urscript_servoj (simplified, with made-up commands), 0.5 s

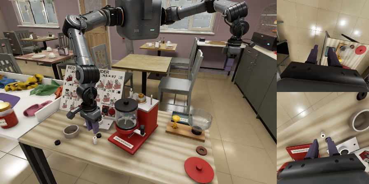R joints 83 53 -124 63 -52 13 -13, 498 -523 836, -1 0 -100, -88 -48 1, 32. L joints 108 22 -121 65 -75 25 -4, 619 241 1078, 0 0 -100, 71 -71 0, 34. Torso joints 488. Base. Camera 1095 -589 1344, -78 42 -47, 47 88 1
right: servoj([1.4452, 0.9188, -2.1673, 1.0939, -0.9090, 0.2283, -0.2221])
right: rq_move(168)
left: servoj([1.8788, 0.3920, -2.1186, 1.1346, -1.3026, 0.4346, -0.0635])
left: rq_move(164)
set_torso([0.488])
set_base([0.000, 0.000, 0.0000])

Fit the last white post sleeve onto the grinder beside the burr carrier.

right: servoj([1.3696, 0.8987, -2.1165, 1.0365, -0.8864, 0.2250, -0.2737])
set_base([0.000, 0.000, -0.0001])
